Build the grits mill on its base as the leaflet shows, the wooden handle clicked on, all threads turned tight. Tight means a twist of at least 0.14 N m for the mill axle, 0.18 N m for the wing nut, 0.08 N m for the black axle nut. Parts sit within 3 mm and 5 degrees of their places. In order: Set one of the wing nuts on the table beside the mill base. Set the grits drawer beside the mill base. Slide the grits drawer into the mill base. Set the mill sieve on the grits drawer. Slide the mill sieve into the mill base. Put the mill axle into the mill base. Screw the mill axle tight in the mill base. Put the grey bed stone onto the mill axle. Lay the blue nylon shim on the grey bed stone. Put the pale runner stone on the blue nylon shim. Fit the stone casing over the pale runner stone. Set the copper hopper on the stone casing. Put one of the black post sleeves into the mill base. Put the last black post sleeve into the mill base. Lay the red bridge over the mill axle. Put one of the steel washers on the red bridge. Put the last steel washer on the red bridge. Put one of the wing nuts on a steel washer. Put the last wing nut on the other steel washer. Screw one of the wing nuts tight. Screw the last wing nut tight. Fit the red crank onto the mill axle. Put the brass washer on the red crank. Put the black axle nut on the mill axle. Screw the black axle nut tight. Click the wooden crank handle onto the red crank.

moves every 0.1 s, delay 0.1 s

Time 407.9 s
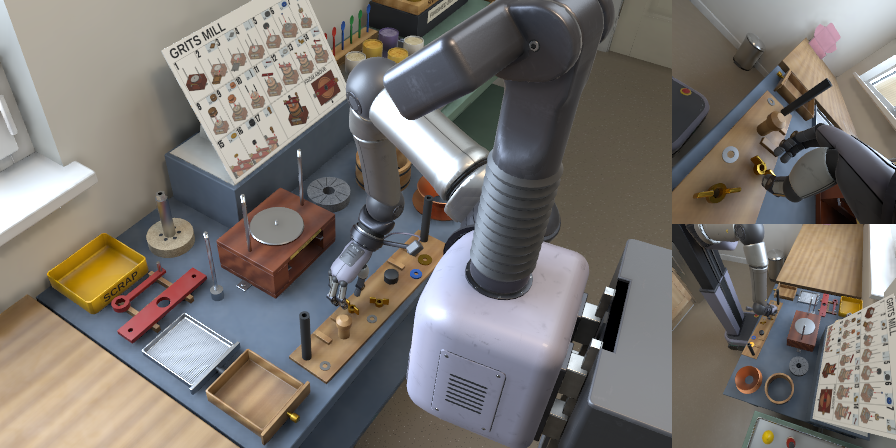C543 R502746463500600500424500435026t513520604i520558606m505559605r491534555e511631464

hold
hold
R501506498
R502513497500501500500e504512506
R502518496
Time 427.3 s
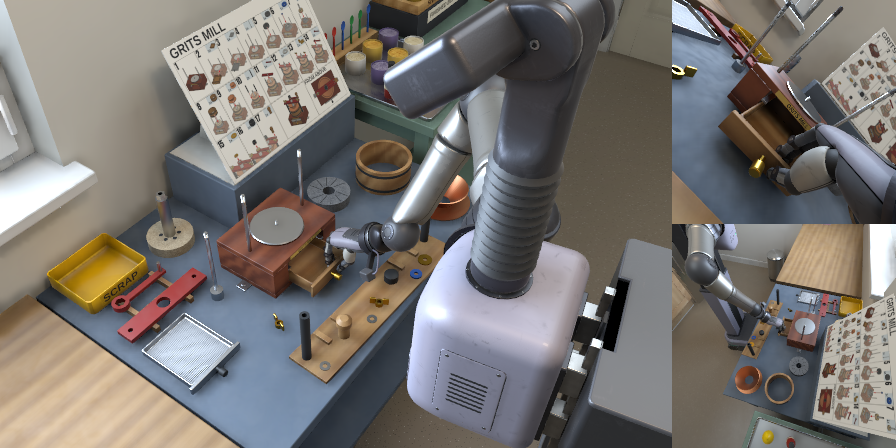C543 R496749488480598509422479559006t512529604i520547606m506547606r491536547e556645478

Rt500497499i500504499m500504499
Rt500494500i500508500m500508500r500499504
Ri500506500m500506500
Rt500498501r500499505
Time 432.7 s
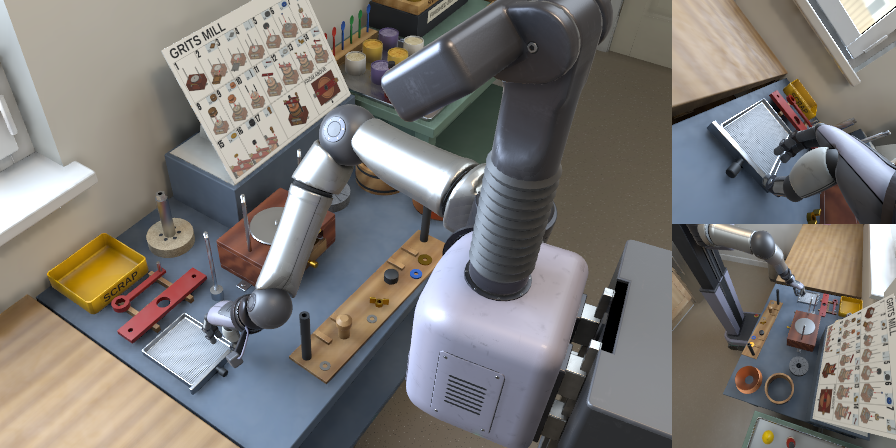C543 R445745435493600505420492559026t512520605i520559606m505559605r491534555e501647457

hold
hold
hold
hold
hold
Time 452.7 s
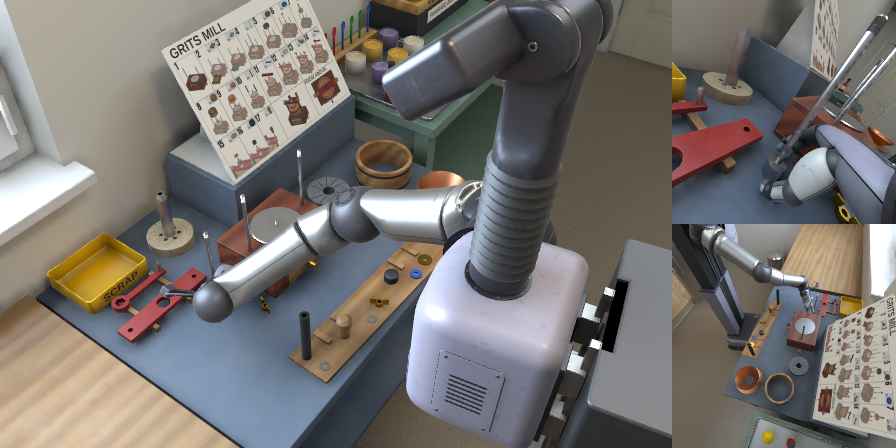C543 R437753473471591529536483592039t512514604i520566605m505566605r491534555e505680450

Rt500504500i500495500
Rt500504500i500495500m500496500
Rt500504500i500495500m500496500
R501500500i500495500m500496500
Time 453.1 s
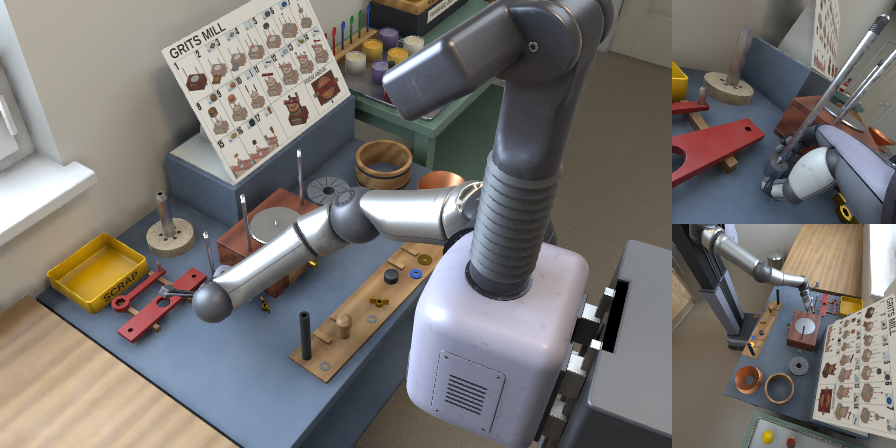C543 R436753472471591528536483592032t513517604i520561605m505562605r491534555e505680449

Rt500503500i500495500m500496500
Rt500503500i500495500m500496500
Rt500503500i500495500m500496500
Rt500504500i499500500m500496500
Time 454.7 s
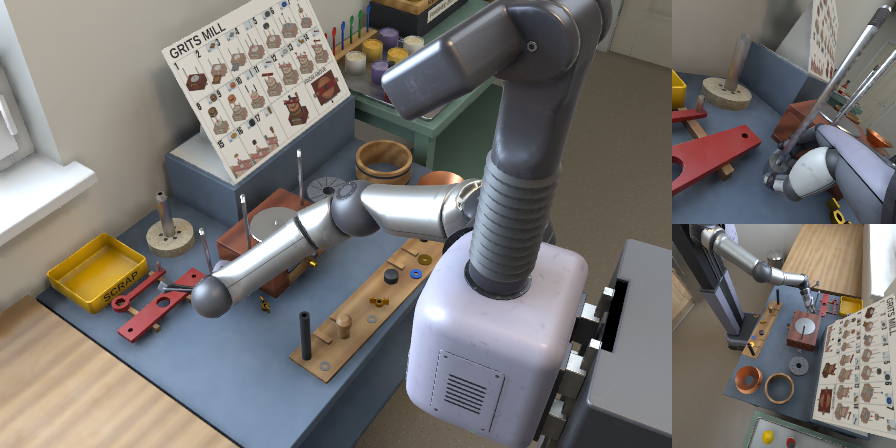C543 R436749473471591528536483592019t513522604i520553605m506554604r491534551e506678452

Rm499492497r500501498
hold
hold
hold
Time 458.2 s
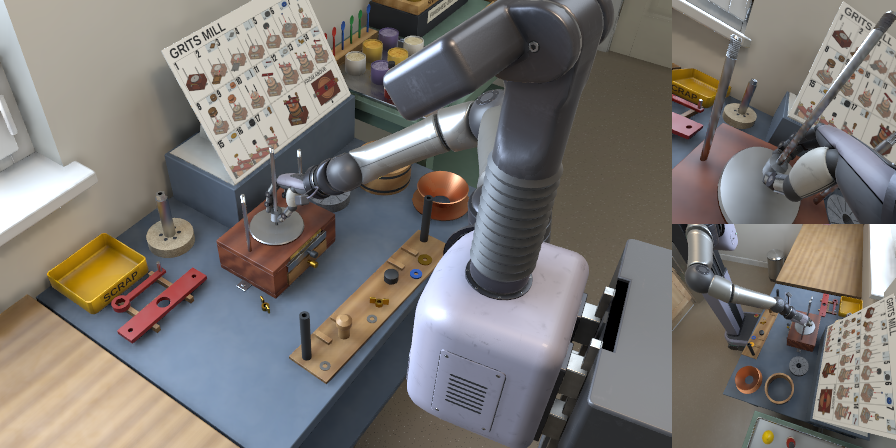C543 R466728503460591488438483577018t513523604i520553606m505554605r491537546e561654478

hold
R500500499501500499500
R499502499
R499504499
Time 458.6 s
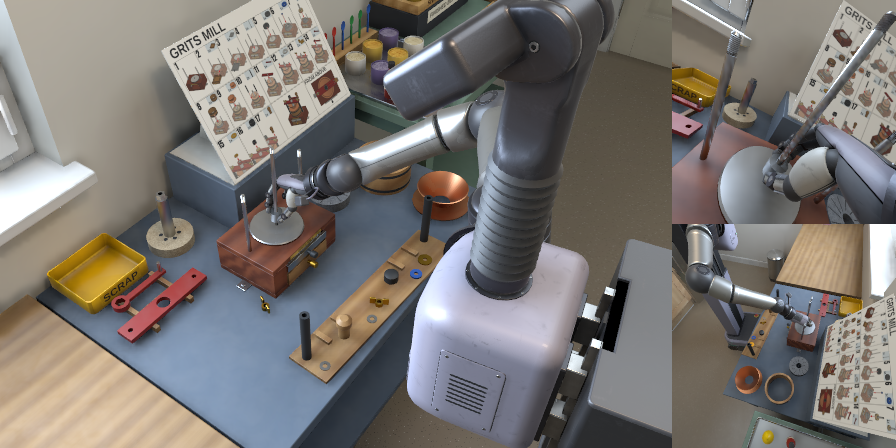C543 R466728503461591488438483577018t513523604i520553606m505554605r491537546e561654478

R499506499
R500507499
R501508498
R501507499500500499500
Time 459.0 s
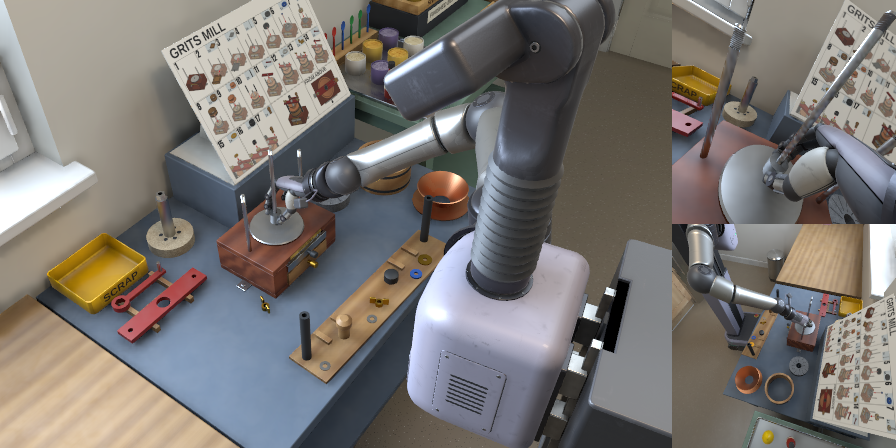C543 R465729503461591489438483577018t514523604i520554606m505554604r491537546e560654478

hold
R500506499t500518494i498486495
R500506499
hold
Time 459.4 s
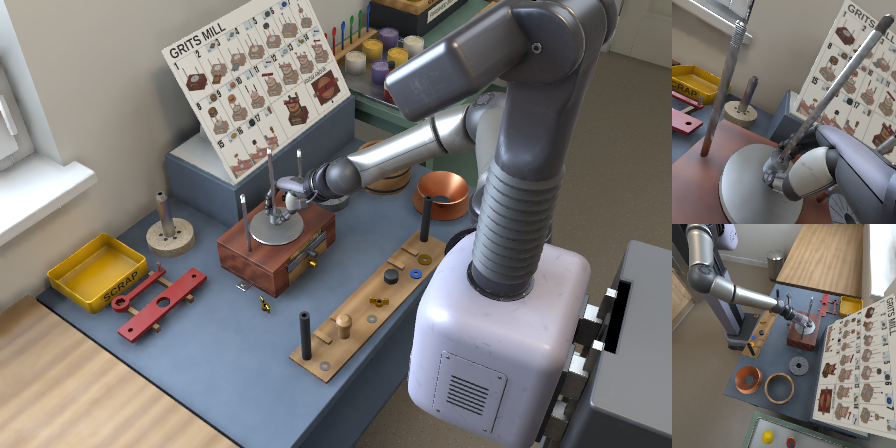C543 R465730503461591489438483577018t515524604i520554606m505554604r491537546e559654478

hold
R500502499
R500498499
R500495499
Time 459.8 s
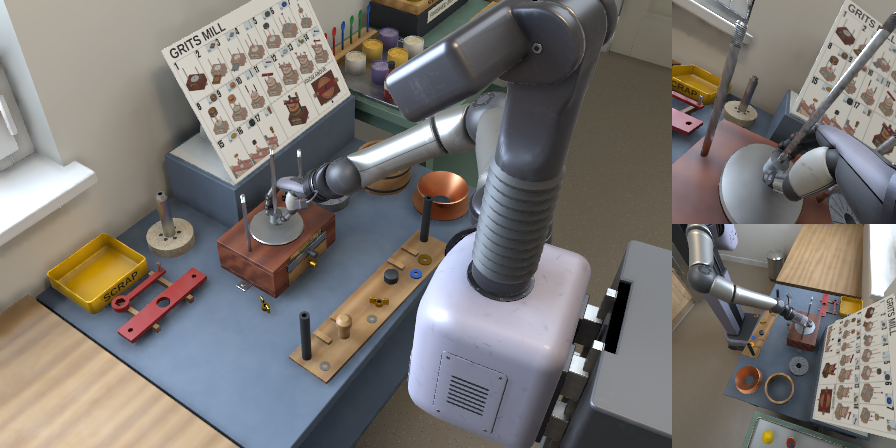C543 R466729503461591489438483577018t515524604i520554606m505554604r491537546e559654478

R500493499
hold
hold
hold
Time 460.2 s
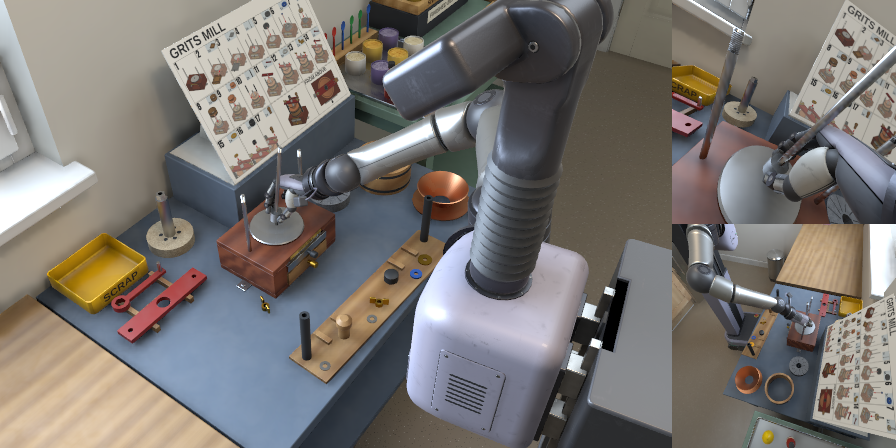C543 R465728503462592489438484577018t514523604i520553605m505554604r491537546e560654478

R500498499
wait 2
R499498499501500497500
R499499498502501493500
R498499498502501490500t500519494m500493498
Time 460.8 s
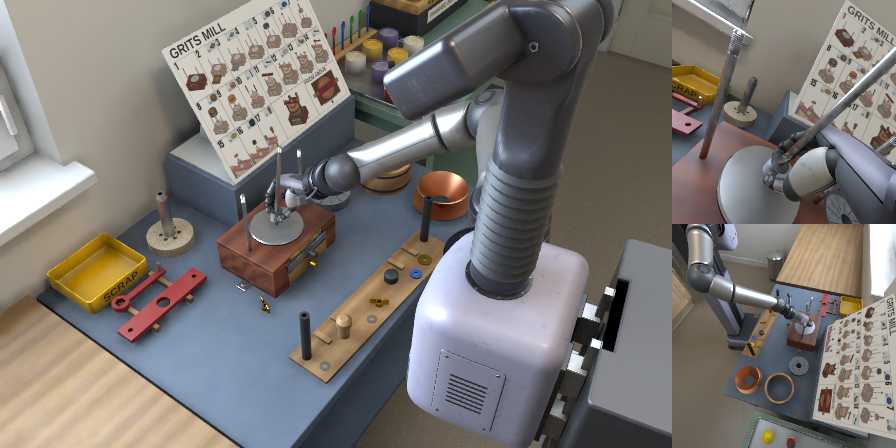C543 R466728503463592489438484577018t513523604i520553605m505554604r491537546e560653478

R499499497502501490500
hold
R500499498501500496500
hold
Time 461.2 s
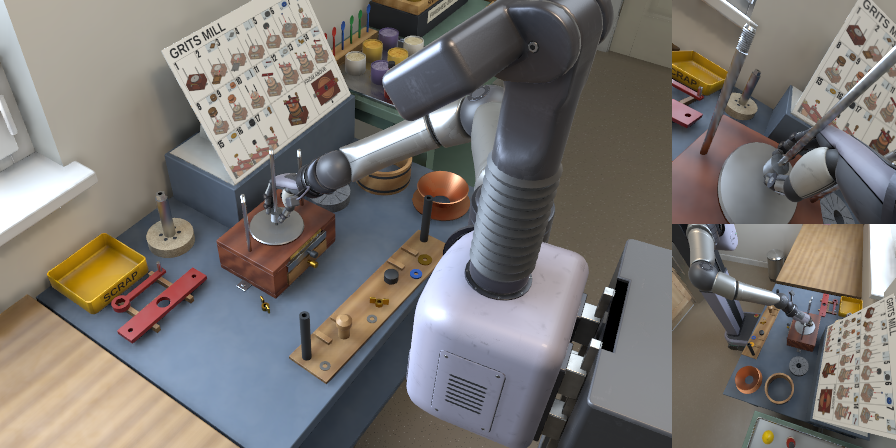C543 R465728503471595491437489577018t511523604i520553605m505554605r491537546e557652478

hold
hold
R500499499499500500500
R500501499498500500500t504519494i498488496m500492497
R500503499
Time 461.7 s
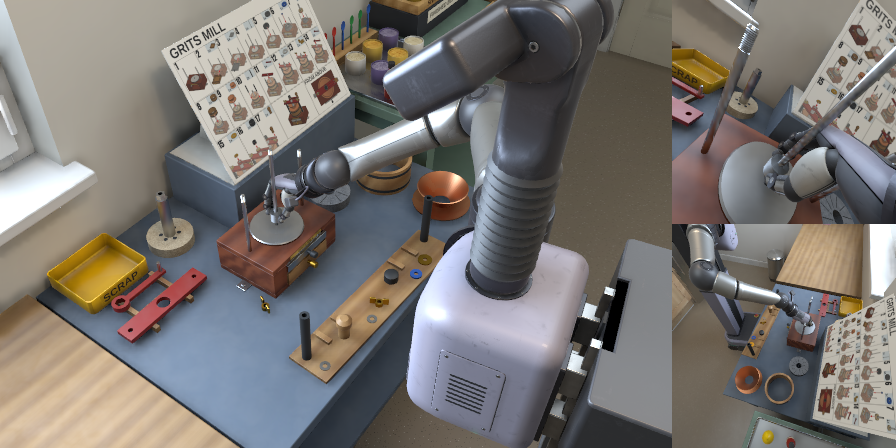C543 R465728503472596491437489577018t511523604i520553605m505554605r491537546e557651478

R500505498
R500507498
R500507498
hold
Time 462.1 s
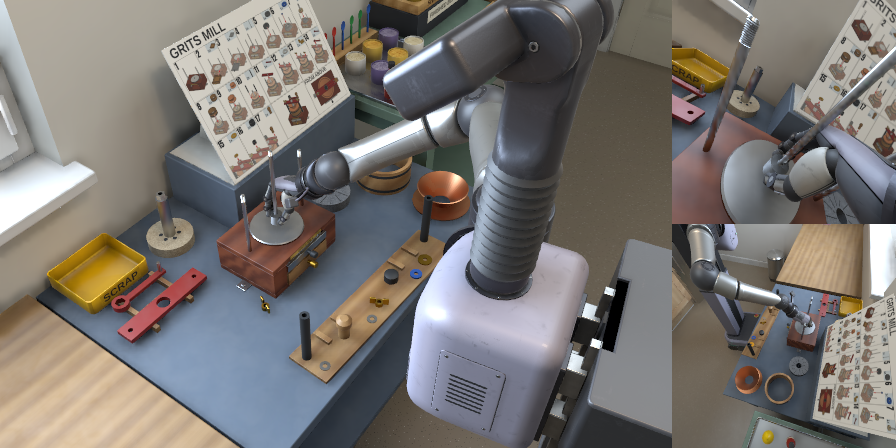C543 R465730503472596489437491577018t512523604i519553605m505554605r491537546e556652478

R500502499
hold
hold
R501499499500512500500
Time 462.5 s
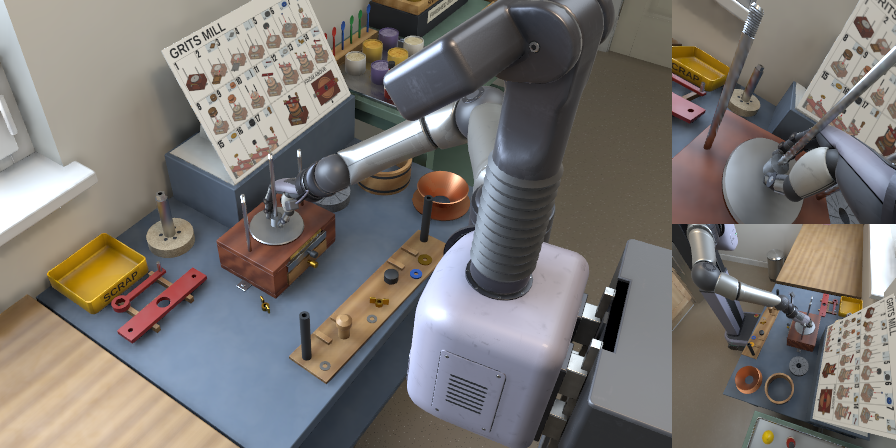C543 R465731503472595489437490577018t513523604i519553605m505554605r491537546e555652478

R500499498500525500500
R500499498500542500500
R499499497500553500500
R499498497501561501500e459511497
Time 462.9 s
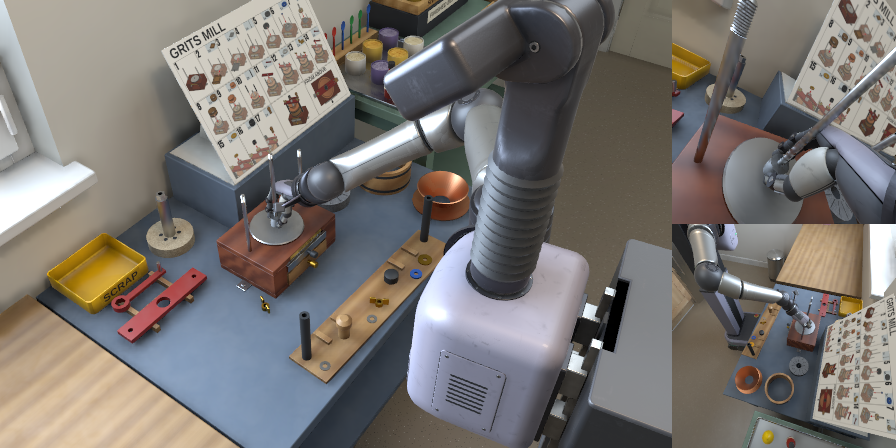C543 R465731503471596497460491591018t513523604i519553605m505554605r491537546e554653478

R499499497501563501500t502515496i499491497m500494498
R499499497501558501500t501505499i500497499m500498499
R499499498501548500500t501500500i500501500m500501500
R499499498500532500500t501498500i500503500m500502500
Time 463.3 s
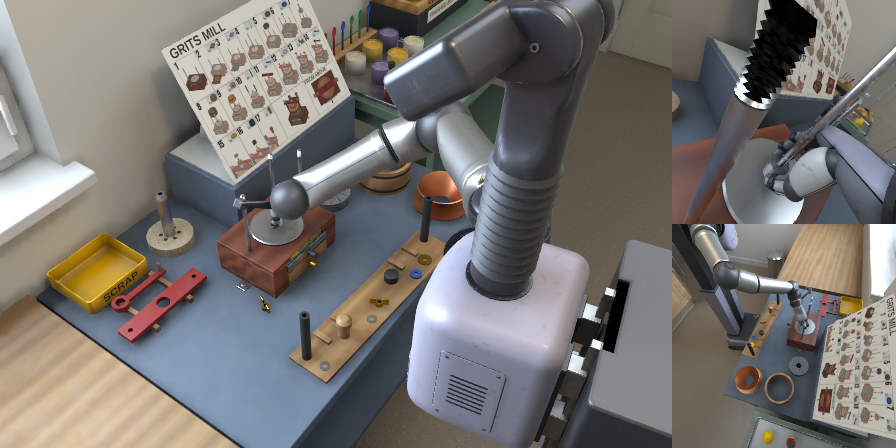C543 R465731503475596515524491597019t512522604i520553605m505554605r491537546e540657477

Rt501497500i499504500m500503500
R500499499500507500500t501497500i500505500m500504500
Rt500495500i500507500m500506500r500499504
Rt500497500r500497505
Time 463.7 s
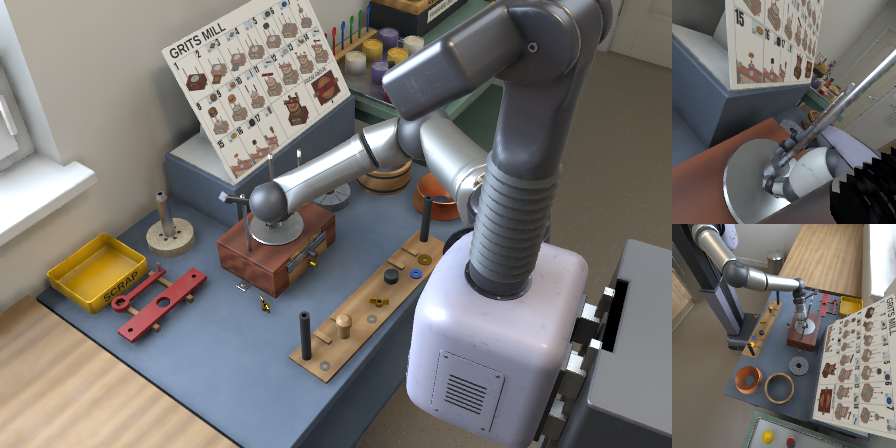C543 R465731503479596520543491590027t513518604i519558605m505558605r491537547e532658475

Rt500499500r500498506
R503496497t500499500i500503500m500503500r500499505
R510492494r500500504
R517488491501499500500i500501500
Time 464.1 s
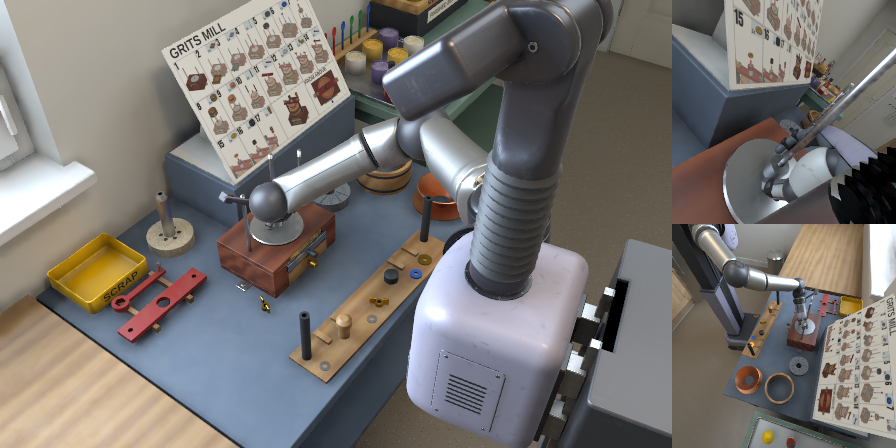C543 R466731503479596520543490590034t512516604i520563605m505563605r491534553e532658475

R522485489501496499500
R521486489504490497500
R517490490507481494500
R513494492511472491500e526496504
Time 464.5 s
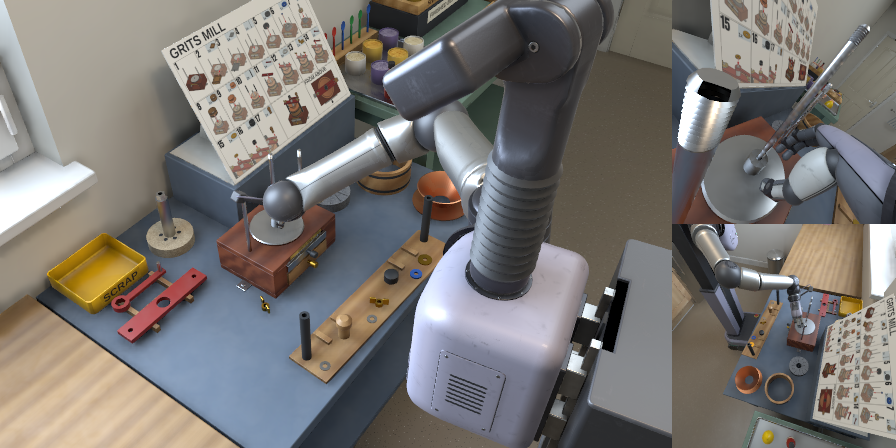C543 R472727500479595521538488592036t512515604i520564605m505564605r491534555e538656477

R510497493515464490500e530500503
R510499493519459490500e535498503
R511499493521456492500e539499501
R512499493523456495500
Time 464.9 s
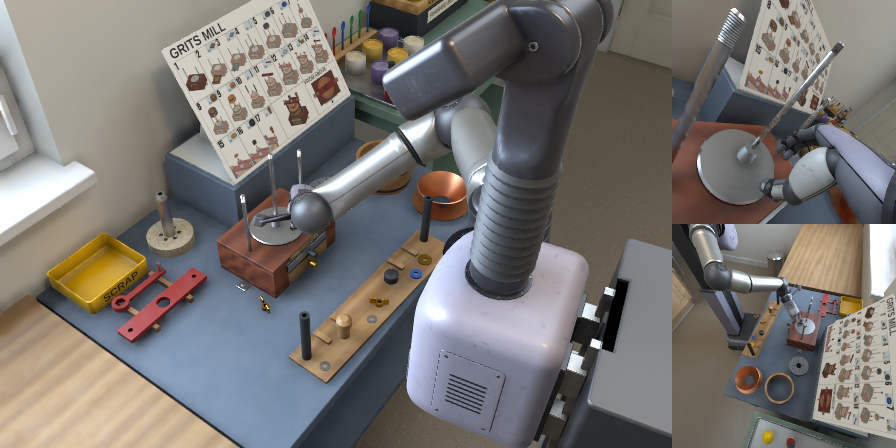C543 R475726498479594529500470596036t512515604i520564605m505564605r491534555e547655478

R512499493523456498500
R513500493523456501500
R513500492523455504500
R514501493521457506500
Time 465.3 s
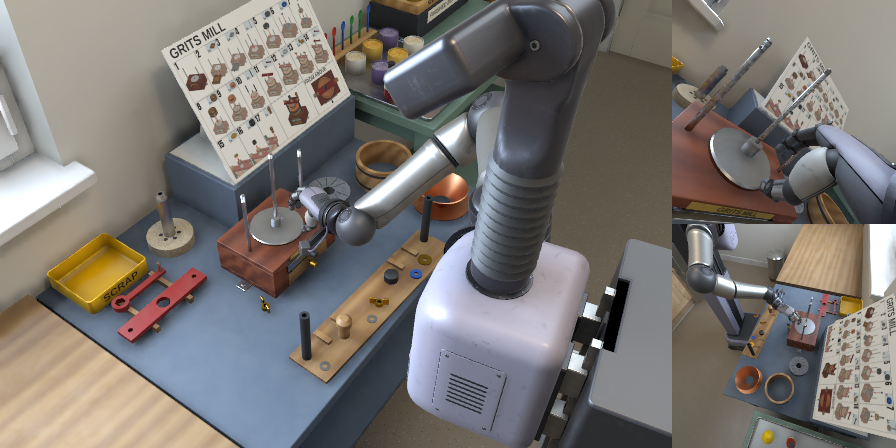C543 R479726497465586538457449575036t512515604i520564605m505564605r491534555e560654478

R513501493519460508500
R512502494515467508500
R509502495510475506500
R506496497506483505500
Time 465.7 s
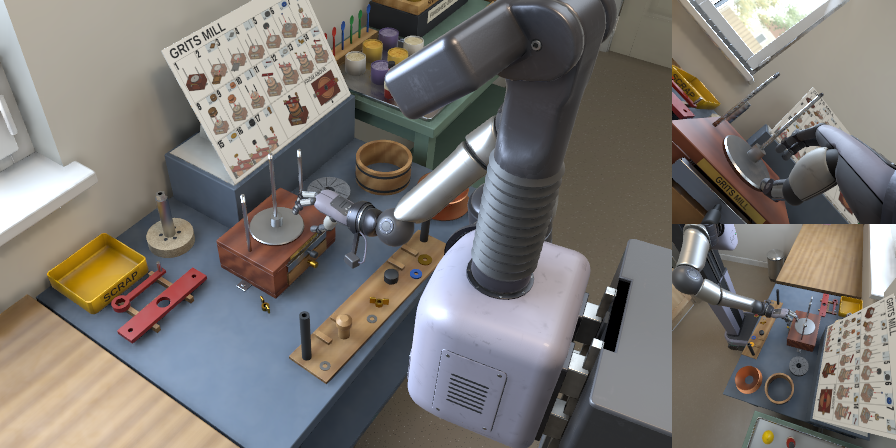C543 R482725496443574535438433541036t512515604i520564605m505564605r491534555e571654475

R503487498
R501472499
R500456499
R499441499501500500500
